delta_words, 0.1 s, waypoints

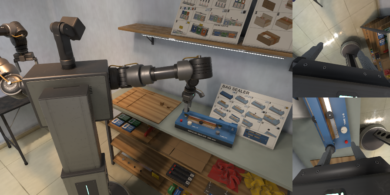R 271 697 1019, 1 100 0, -53 1 -85, 60. L -828 506 1222, 0 100 0, 98 0 19, 110. Base. Camera 864, 0 52 86, 100 1 0

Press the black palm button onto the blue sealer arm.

R left 7 up 23 near 73 tipnear 1 L near 1 B500500501
